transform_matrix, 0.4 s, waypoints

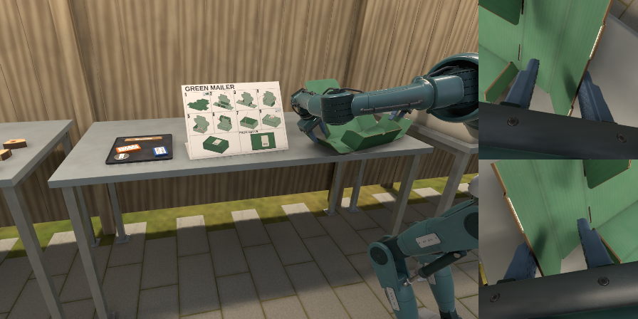R 482 -225 69, 2 59 -81, 1 81 59, 44. L 484 258 68, 0 -59 -81, 0 81 -59, 44. Base. Camera -339 1105 475, 79 -44 -42, -48 -88 1
right matrix: -1.000 0.009 0.021 0.482 0.020 0.807 0.590 -0.225 -0.011 0.591 -0.807 0.069; gripper: 0.044
left matrix: -1.000 0.004 -0.004 0.484 0.006 0.809 -0.587 0.258 0.000 -0.587 -0.809 0.068; gripper: 0.044
base: 0.000 0.000 0.000

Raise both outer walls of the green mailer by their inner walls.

right matrix: -1.000 0.010 0.020 0.482 0.019 0.847 0.530 -0.227 -0.012 0.531 -0.847 0.079; gripper: 0.000
left matrix: -1.000 0.001 -0.010 0.484 0.006 0.848 -0.530 0.260 0.008 -0.530 -0.848 0.077; gripper: 0.000
